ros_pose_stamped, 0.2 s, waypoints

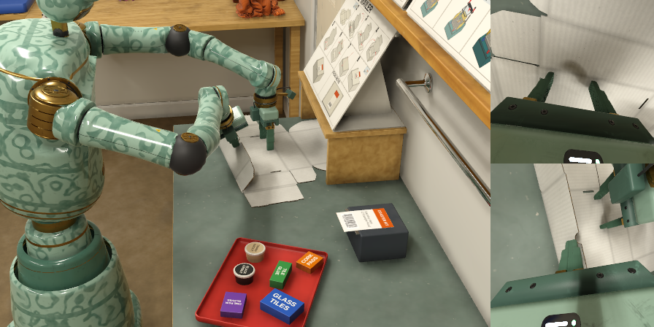R 530 23 61, 30 45 -84, 93 7 37, 0. L 637 103 15, 1 0 -100, 10 -100 0, 68. Base. Camera 336 -1616 933, 12 86 -50, 99 -15 -3
right_pose: {position: {x: 0.5301, y: 0.0227, z: 0.0612}, orientation: {x: -0.620, y: -0.732, z: -0.280, w: 0.032}}
right_gripper: {position: 0.0000}
left_pose: {position: {x: 0.6365, y: 0.1026, z: 0.0148}, orientation: {x: 0.999, y: 0.048, z: 0.006, w: 0.001}}
left_gripper: {position: 0.0678}
base: {forward: 0.0000, left: 0.0000, turn_left: 0.000}

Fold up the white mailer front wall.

right_pose: {position: {x: 0.5506, y: 0.0232, z: 0.0447}, orientation: {x: -0.621, y: -0.731, z: -0.281, w: 0.030}}
left_pose: {position: {x: 0.6345, y: 0.1027, z: 0.0014}, orientation: {x: 0.999, y: 0.046, z: 0.001, w: 0.004}}
left_gripper: {position: 0.0680}
base: {forward: -0.0002, left: -0.0001, turn_left: 0.000}
